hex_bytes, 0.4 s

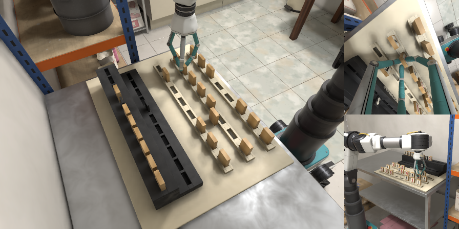R 8 573 631, -6 100 -3, 83 3 -56, 14, tips 0 -7 200, 16 9 200, -12 7 199. Base. Camera 1457, -4 81 58, 100 5 0

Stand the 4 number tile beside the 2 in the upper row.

7757C164B800800800FFF8008827B872A7857AC8D377A7AF800800800
